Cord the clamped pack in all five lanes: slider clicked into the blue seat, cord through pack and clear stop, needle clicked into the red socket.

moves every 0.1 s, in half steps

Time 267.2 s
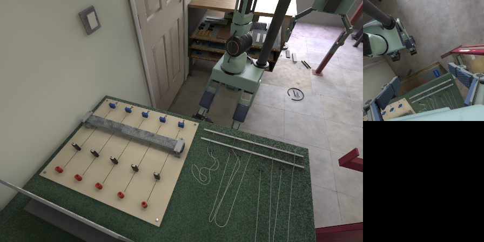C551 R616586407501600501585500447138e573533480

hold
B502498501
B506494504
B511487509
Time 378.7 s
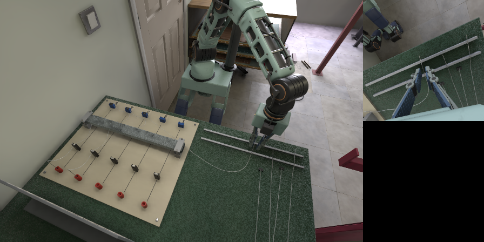C551 R574649343501600500588500453015e540548417

hold
R498514501
R497526499
R497526499
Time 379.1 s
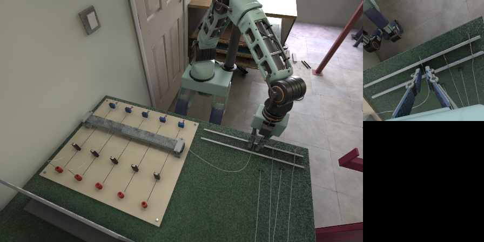C551 R574652343501600500588500453015e540549416

R500518500
hold
hold
R500500500
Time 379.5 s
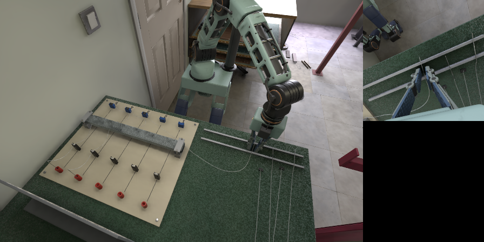C551 R574654343501600500588499453015e540549415

R500500500500500500485
hold
hold
hold
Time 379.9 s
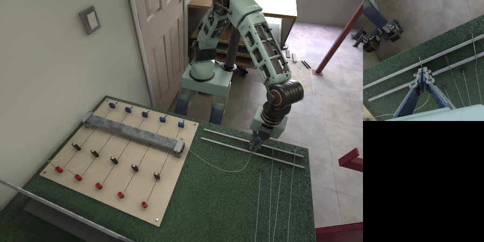C551 R574654343501600500588499453000e540549415

hold
hold
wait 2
R498484501
R492468501500502500500
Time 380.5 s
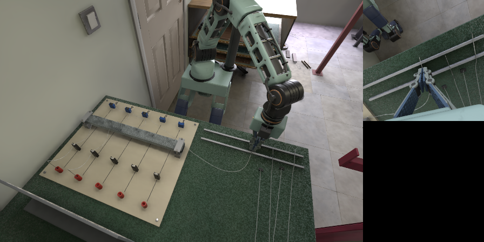C551 R574653343501600500588500453000e540549416

R480456502500512500500
R463454501500526500500
R438462503500546500500
R416476501500566500500
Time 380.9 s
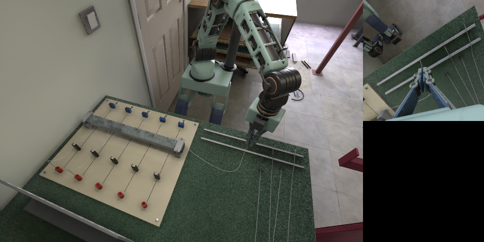C551 R566644343501600500577499436000e537545421

R402482502502578499500
R398480501502582499500
R396482504500582500500
R397486505501582502500
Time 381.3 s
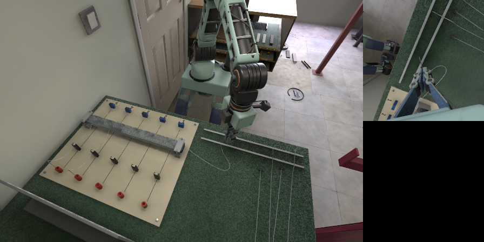C551 R547641343502600500535499406000e533542426

R395488506501584502500
R393492507501584502500
R392496509500586500500
R394498511500586500500
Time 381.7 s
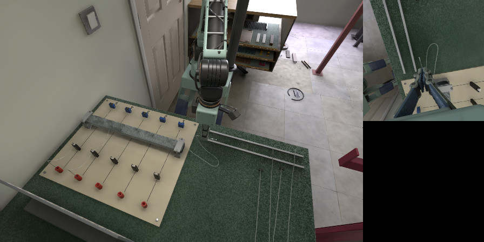C551 R521638345502600500465500406000e529541428

R395500512501584502500
R396500516501582502500
R395500521501580502500
R397500524501576502500
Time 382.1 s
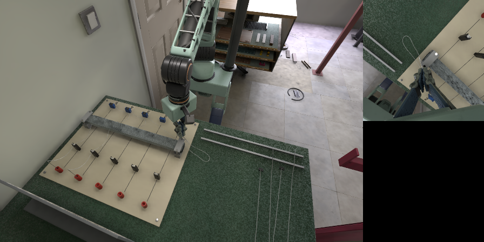C551 R499638348501600499417501444000e525541427

R398502530501574502500
R401502533500570500500
R402502535500568500500
R404502541501566502500
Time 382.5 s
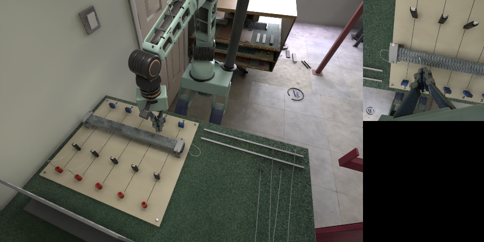C551 R477639355502600499400502495000e520542426

R412504553501556502500
R424506566501542502500
R440508569501528502500
R453510563500520500500
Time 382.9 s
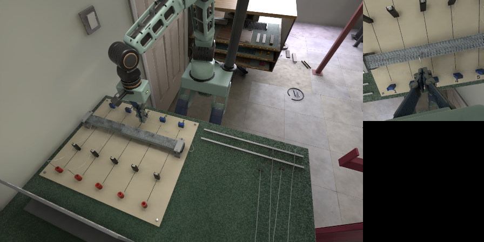C551 R460640368501600499404501528000e517541429

R466520538
R477528514500504500500
R489524499
R495514497
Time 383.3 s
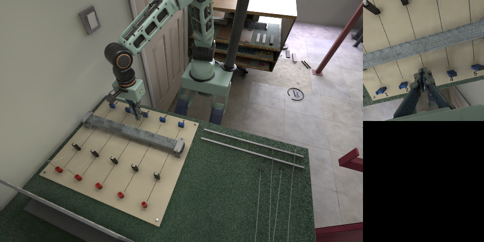C551 R455645373501600499406502533000e514542428

R499506498501500502500
R499502498
hold
hold
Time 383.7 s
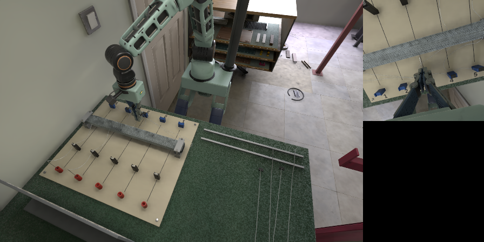C551 R454646373500600499406501534000e514542427

hold
R500500494
R498500488500502500500
R495500483
R491500478
